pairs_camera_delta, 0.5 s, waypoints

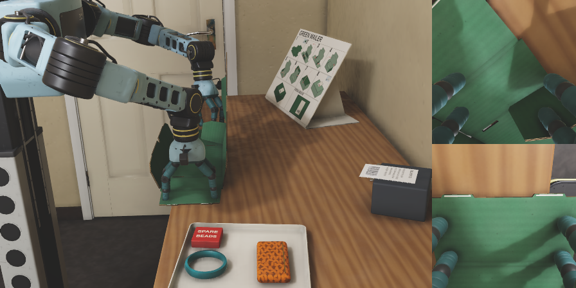R -62 112 1211, 5 94 34, -100 4 4, 99, tips 18 -59 131, 19 57 132, -19 58 131, -19 -55 132. L -28 -66 1580, 9 99 14, 74 3 -67, 69, tips 19 43 131, 19 -42 131, -19 -43 131, -19 42 131. Base. Camera 534, -5 -94 -34

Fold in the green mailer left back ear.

R: position x=+0 y=+9 z=+3 rotation rx=+0.1 ry=+0.2 rz=+0.1 grip=+2 thumb thumb_x=+0 thumb_y=+0 thumb_z=+0 index index_x=+0 index_y=+1 index_z=+0 middle middle_x=+0 middle_y=+0 middle_z=+0 ring ring_x=+0 ring_y=-4 ring_z=+0 | L: position x=-9 y=+41 z=-58 rotation rx=+0.0 ry=+2.2 rz=-5.8 grip=+1 thumb thumb_x=+0 thumb_y=+0 thumb_z=+0 index index_x=+0 index_y=+0 index_z=+0 middle middle_x=+0 middle_y=+0 middle_z=+0 ring ring_x=+0 ring_y=+0 ring_z=+0 | base forward=+0 left=+0 turn_left=+0.0
